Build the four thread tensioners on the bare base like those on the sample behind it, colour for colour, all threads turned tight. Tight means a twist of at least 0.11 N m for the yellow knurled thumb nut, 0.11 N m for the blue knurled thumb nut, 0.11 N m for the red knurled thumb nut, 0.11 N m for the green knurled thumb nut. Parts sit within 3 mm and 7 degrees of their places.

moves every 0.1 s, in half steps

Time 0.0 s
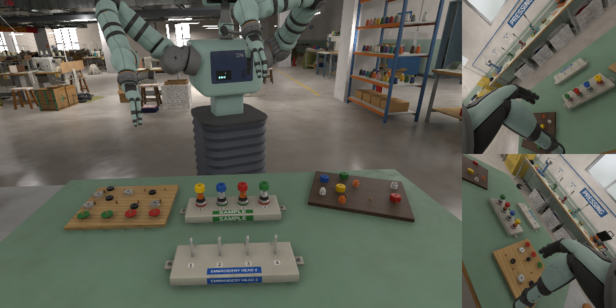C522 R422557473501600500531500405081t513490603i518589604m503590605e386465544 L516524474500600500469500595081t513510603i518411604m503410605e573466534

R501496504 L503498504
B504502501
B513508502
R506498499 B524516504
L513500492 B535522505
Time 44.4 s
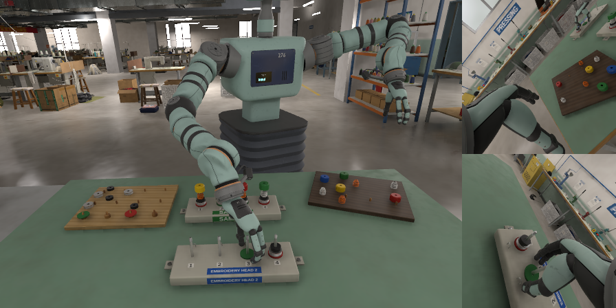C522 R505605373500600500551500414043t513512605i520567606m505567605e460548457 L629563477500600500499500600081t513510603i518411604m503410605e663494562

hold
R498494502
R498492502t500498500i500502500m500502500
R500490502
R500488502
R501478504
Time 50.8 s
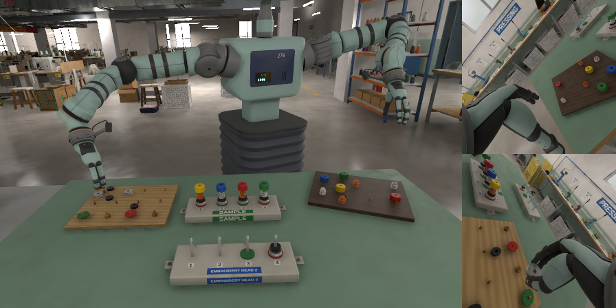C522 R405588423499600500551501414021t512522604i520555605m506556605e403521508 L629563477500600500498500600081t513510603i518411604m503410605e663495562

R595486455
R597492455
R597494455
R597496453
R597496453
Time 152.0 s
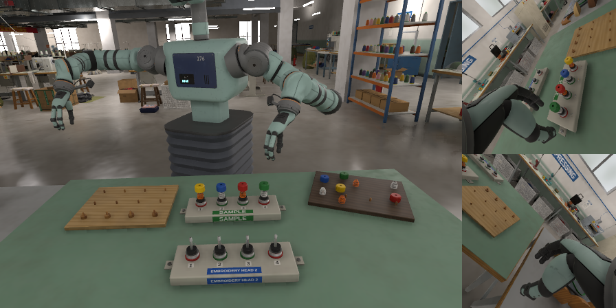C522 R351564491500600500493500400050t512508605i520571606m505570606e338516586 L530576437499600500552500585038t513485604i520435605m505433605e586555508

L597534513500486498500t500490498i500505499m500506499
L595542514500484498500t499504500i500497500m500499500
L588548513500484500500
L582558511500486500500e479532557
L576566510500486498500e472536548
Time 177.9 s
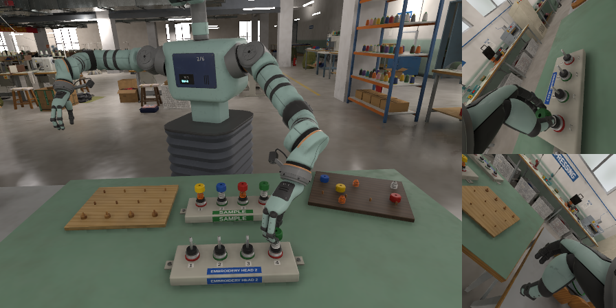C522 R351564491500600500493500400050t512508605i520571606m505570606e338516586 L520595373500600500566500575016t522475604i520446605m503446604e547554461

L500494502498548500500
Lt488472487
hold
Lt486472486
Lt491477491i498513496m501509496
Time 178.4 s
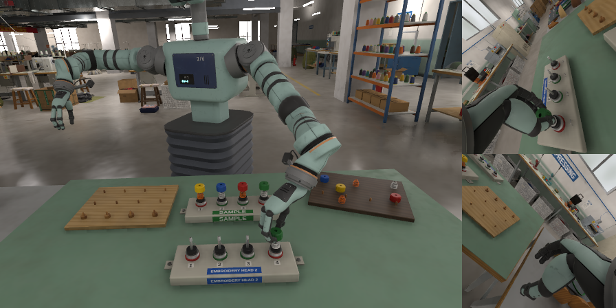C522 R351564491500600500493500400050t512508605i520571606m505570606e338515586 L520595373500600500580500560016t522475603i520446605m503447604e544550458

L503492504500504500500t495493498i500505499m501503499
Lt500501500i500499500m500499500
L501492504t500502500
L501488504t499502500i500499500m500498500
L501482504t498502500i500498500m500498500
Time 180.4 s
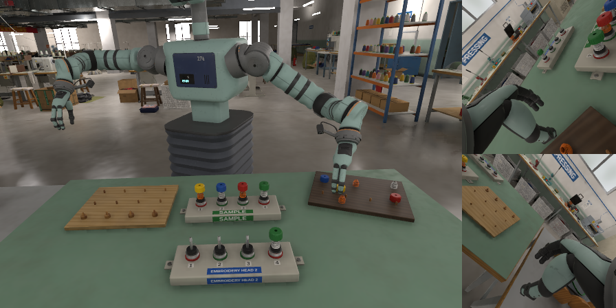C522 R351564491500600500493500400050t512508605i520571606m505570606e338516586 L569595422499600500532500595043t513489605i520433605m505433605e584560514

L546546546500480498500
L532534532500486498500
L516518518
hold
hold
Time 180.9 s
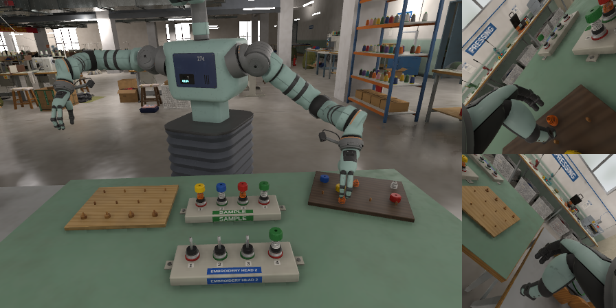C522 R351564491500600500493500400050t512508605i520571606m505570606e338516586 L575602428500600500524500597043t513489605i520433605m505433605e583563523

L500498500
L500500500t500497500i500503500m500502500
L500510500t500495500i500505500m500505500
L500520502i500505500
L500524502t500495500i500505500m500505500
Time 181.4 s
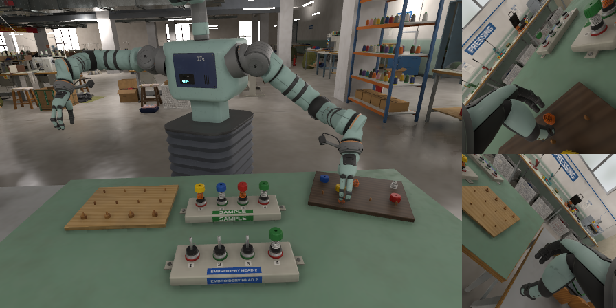C522 R351564491500600500493500400050t512508605i520571606m505570606e338516586 L575605428500600500524500597034t513484605i520438605m505437605e582564523

L500522502t500496500i500505500m500505500
L500514500t500496500i500505500m500505500
L500504500t499496500i500506500m500505500
Lt499495500i500506500m500504500
Lt500495500i500506500m500505500
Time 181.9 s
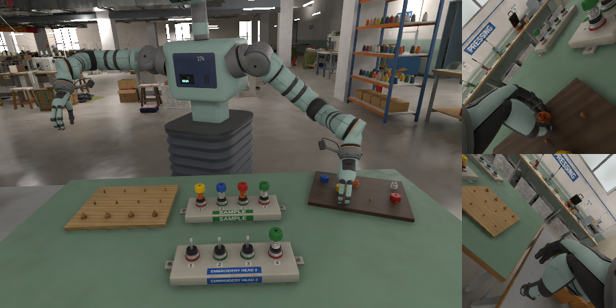C522 R351564491500600500493500400050t512508605i520571606m505570606e338516586 L575608428500600500524500597020t512478605i520446606m505444605e581566523

Lt500495500i500506500m500505500
Lt500495500i500506500m500505500
L500498502t500497500m500505500
Lt500500499i500501499m500505500
Lt501495499i499504499m500501500
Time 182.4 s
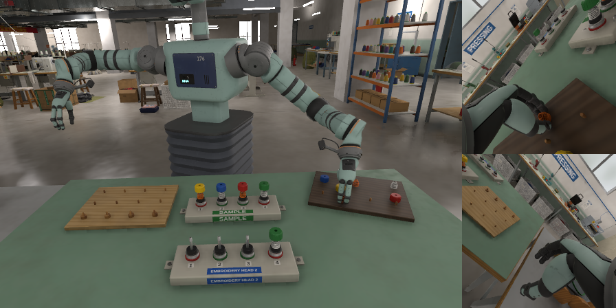C522 R351564491500600500493500400050t512508605i520571606m505570606e338516586 L575608428500600500524500597013t512476605i521451606m505450606e581566523

Lt501489497i499505498m500502498
L500496502t501487497i499506498
L500492502t501489497m500503498
L500486502m500504498
L500476500
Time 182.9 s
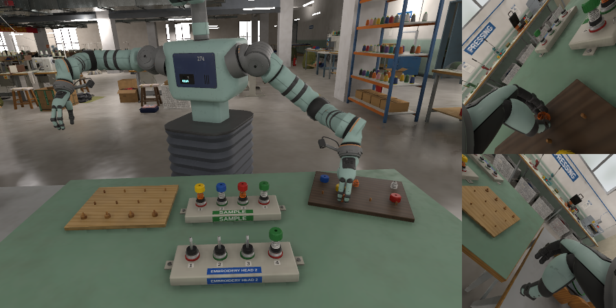C522 R351564491500600500493500400050t512508605i520571606m505570606e338516586 L575607428500600500524500597011t512474604i521452606m505449605e581565523

L498466498
L482446486t502490497m500505498e512484482
L462426473500502500500t502489497i498506498e513478464
L446426461
L437438452500502502500
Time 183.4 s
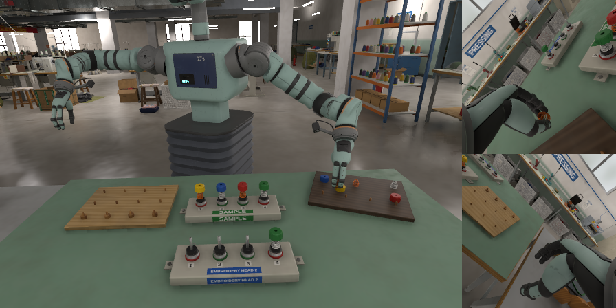C522 R351564491500600500493500400050t512508605i520571606m505570606e338516586 L568592422501600500525500597011t512474604i520452606m506449605e585560516

L428456445500504502500t502488497i499507498
L421472440t502487496m499506498
L421486438500502500500e467504422
L419494438498504500500e458512423
L417496438m500506497e452510424
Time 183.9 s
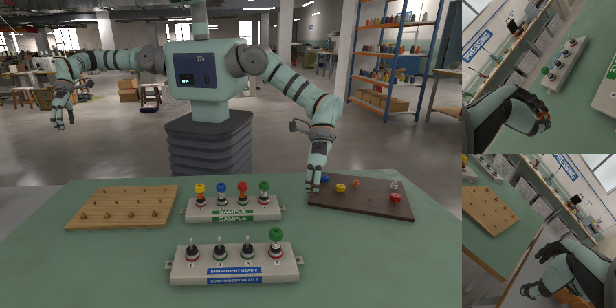C522 R351564491500600500493500400050t512508605i520571606m505570606e338516586 L544586404500600500528499596010t512473604i521452606m505449605e579558494

L417496438498502500500e446508426
L417496438500504502500e440506427
L417498440500504502500e434506430
L417498440
L419498438498502500500
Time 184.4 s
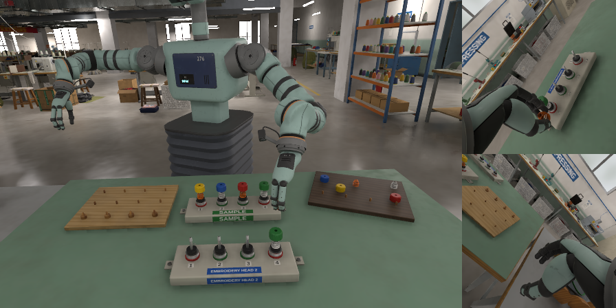C522 R351564491500600500493500400050t512508605i520571606m505570606e338516586 L522586386500600501530499595010t512473604i521452606m505449605e562559474

L419506438498504500500
L422512442
L438514456498502500500
L456514472
L478510487498502500500
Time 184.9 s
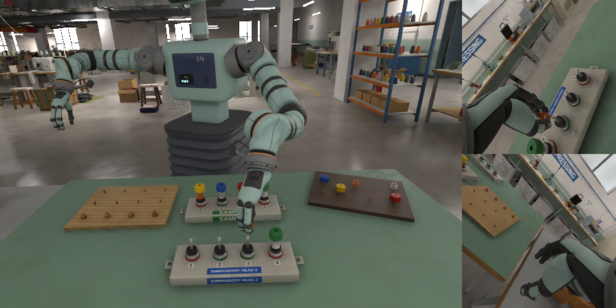C522 R351564491500600500493500400050t512508605i520571606m505570606e338515586 L505590373500600501532499595010t512473604i521452606m505449605e543557462

hold
L500498502
hold
L500500502
L500508502
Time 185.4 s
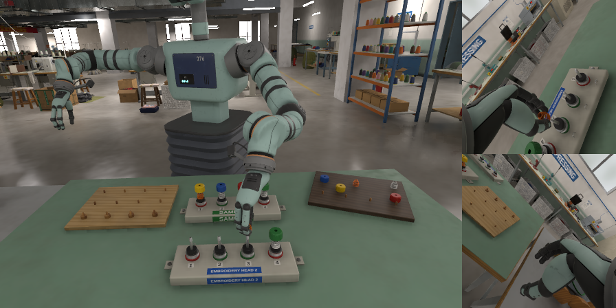C522 R351564491500600500493500400050t512508605i520571606m505570606e338515586 L504590373500600500533500595010t512473604i521452606m505449605e542557461

L503516504
L503522504
L502526502
L502522502
L500514502t503488496i498508497
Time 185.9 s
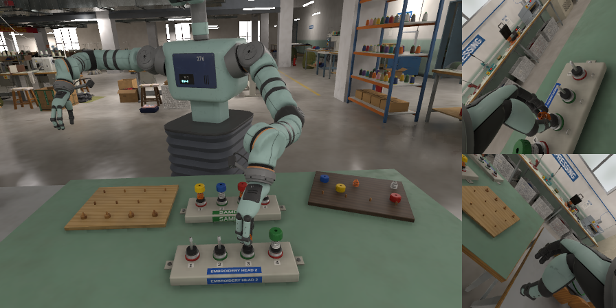C522 R351564491500600500493500400050t512508605i520571606m505570606e338515586 L505597373500600500533500595010t512473604i521452606m505449605e542559462

L500508502
L500506502
L500508502
L502508502
L502504502
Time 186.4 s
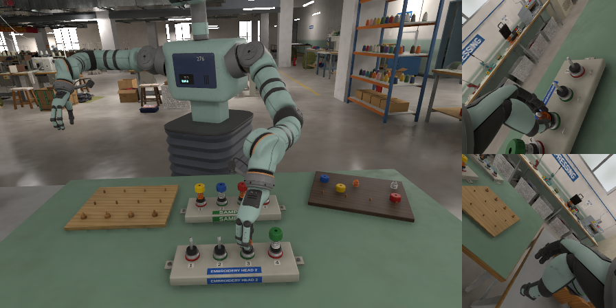C522 R351564491500600500493500400050t512508605i520571606m505570606e338515586 L505600373500600500533500595010t513474604i521452606m505450605e541560463

hold
hold
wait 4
L503494504
hold
hold
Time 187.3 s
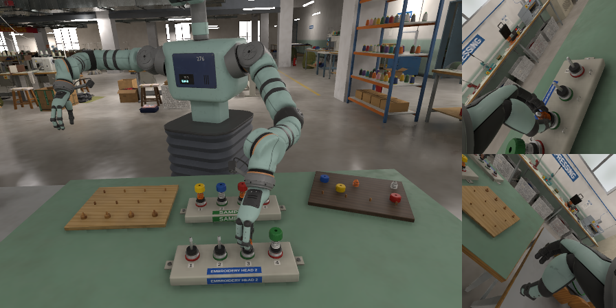C522 R351564491500600500493500400050t512508605i520571606m505570606e338515586 L505600373500600500533500595010t513474604i521452606m505450605e541560463

L500498502
Lt501491498i498506498m500504499
L500496502t500497499i499502499m500501499
L502494502t500501500i500499500m500499500
L502492502i500499500m500499500
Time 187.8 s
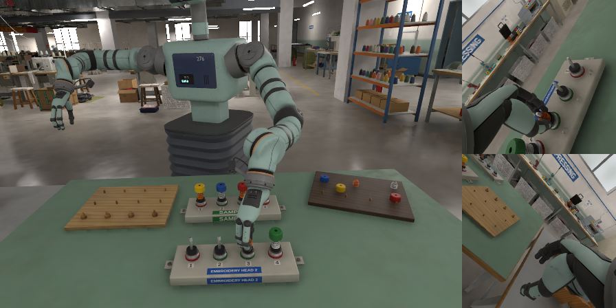C522 R351564491500600500493500400050t512508605i520571606m505570606e338515586 L505599373500600500533500595013t513475605i521450606m505448605e541560463

L500488502t500501500i500498500m500498500
L500476502t500502500i500498500m500498500
L504462503500498500500t500506500i500493500m500495500
L519444510500490500500t500511500i500487499m500489500
L539434521500480502500t500514500i499483499m500485500
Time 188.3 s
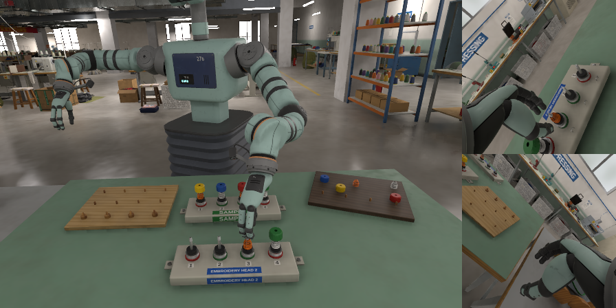C522 R351564491500600500493500400050t512508605i520571606m505570606e338515586 L508590375500600500527500596031t513483605i521440605m505440605e544558463

L563454534500476500500t500511500i499486500m500487500
L584480543500474500500
L593494548500474500500i500497500
L595498548502474500500
L595500548502474500500
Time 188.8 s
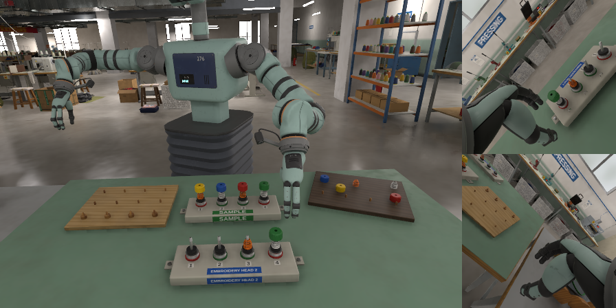C522 R351564491500600500493500400050t512508605i520571606m505570606e338516586 L531585386500600500503500600050t513492605i520430605m505429605e561559473

L593500548500474500500e551506554
L593498548500474500500e548504554
L593498550502474500500e546500555
L593498548502474500500
L593498548502474500500
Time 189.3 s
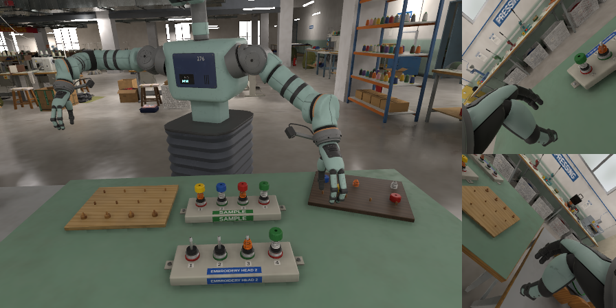C522 R351564491500600500493500400050t512508605i520571606m505570606e338516586 L554586398499600500481500598050t513492605i520430605m505429605e574560489

L593498548500474498500
L593498548500474498500
L593498548502474500500
L593498548502474500500
L591502548500474498500
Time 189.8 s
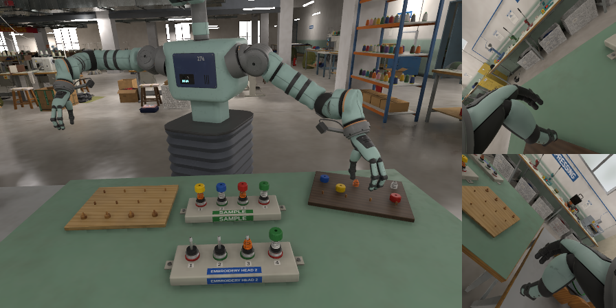C522 R351564491500600500493500400050t512508605i520571606m505570606e338516586 L582586412499600500455500589050t513492605i520430605m505429605e583558504

L591510548500474498500
L589520547500474498500
L587530545500474500500
L582544542502474500500
L572552539502476498500
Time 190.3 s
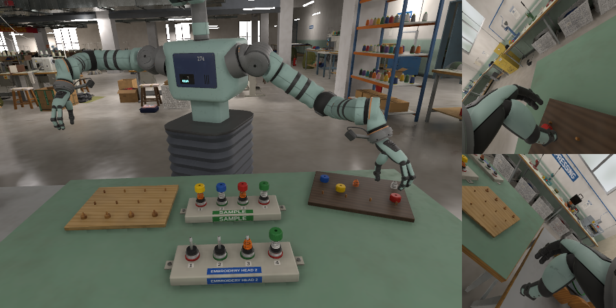C522 R351564491500600500493500400050t512508605i520571606m505570606e338516586 L606595424499600500435499576050t513492605i520430605m505429605e585559515

L555546531500480498500
L537532521500486498500
L519516510500492500500
L504502503
hold
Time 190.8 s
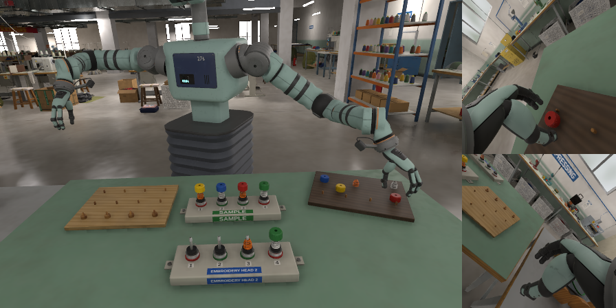C522 R351564491500600500493500400050t512508605i520571606m505570606e338516586 L613601428499600500428499569050t513492605i520430605m505429605e584561518

hold
hold
hold
L500510500t500495500i500505500m500505500
L502522498
L502524498t500495500i500505500m500505500
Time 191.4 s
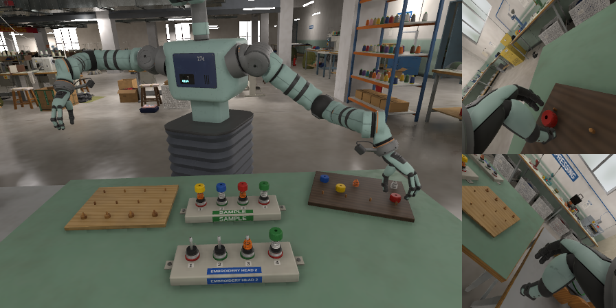C522 R351564491500600500493500400050t512508605i520571606m505570606e338516586 L613605427499600500428499569042t513488605i520434605m505434605e583562517

L500520500t500496500i500505500m500505500
L498512502t500496500i500505500m500505500
L500504502t500496500i500505500m500505500
Lt500496500i500505500m500505500
Lt500495500i500505500m500505500
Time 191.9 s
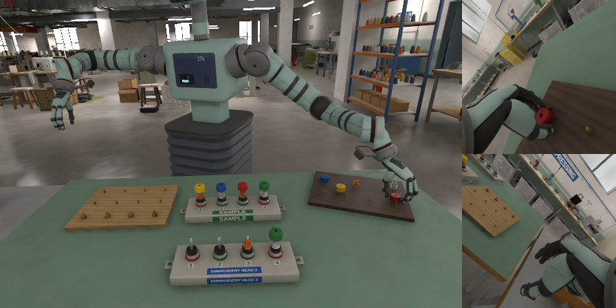C522 R351564491500600500493500400050t512508605i520571606m505570606e338516586 L613608427499600500428499569029t513483605i520441605m505441605e583563517

Lt500495500i500505500m500505500
Lt500495500i500505500m500505500
Lt500499500i500505500m500505500
Lt500497499i500502499m500501499
Lt501491498i499503499m500502499
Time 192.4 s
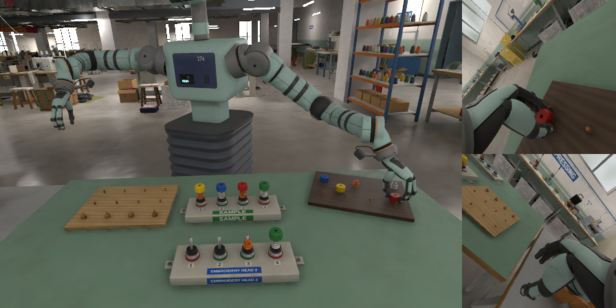C522 R351564491500600500493500400050t512508605i520571606m505570606e338516586 L613608427499600500428499569023t513481605i520445605m505445605e583563517

Lt501485496i499504498m500503498
Lm500504498
L500492502t501487497i499507498m500506498
L500486502
L500476502
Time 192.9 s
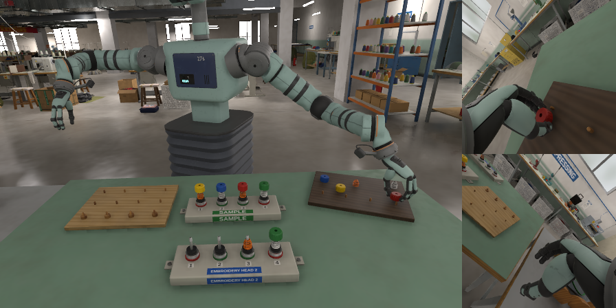C522 R351564491500600500493500400050t512508605i520571606m505570606e338516586 L613607427499600500428499569021t513478604i520445605m505445605e583563517

L496464499500502498500
L474442489500512500500
L453424478500522500500
L433426468500526500500
L420438462500528500500
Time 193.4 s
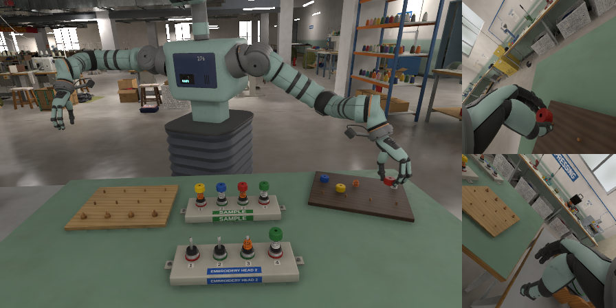C522 R351564491500600500493500400050t512508605i520571606m505570606e338516586 L601590422500600500440500580021t513478604i520445605m505445605e586558515

L409458455500528502500
L403476452500528502500
L403488452500528500500
L403494452498530500500
L401498453498530502500
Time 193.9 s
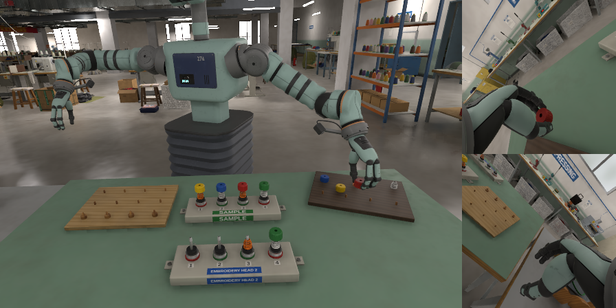C522 R351564491500600500493500400050t512508605i520571606m505570606e338516586 L575586408501600500464500593021t513478604i520445605m505445605e583557503

L401498453500528502500
L401496453500528502500
L401496453498528502500
L401496453498528502500
L401498453500528502500e448510440
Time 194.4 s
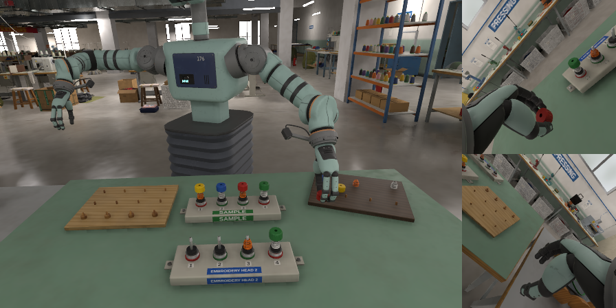C522 R351564491500600500493500400050t512508605i520571606m505570606e338516586 L550586396500600500487500599021t513478604i520445605m505445605e574558486

L401498453500530500500
L401496453498530500500
L401496453498528502500
L401498453498528502500
L403502452498528500500
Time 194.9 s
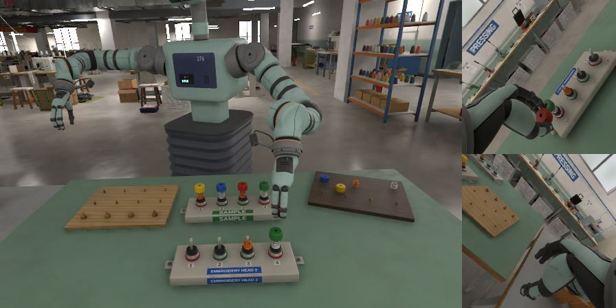C522 R351564491500600500493500400050t512508605i520571606m505570606e338516586 L520586381500600500518500598021t513478604i520445605m505445605e557558470

L407506454498526500500
L423508464498522502500
L444510475500516502500
L472506490500508500500
L494500499
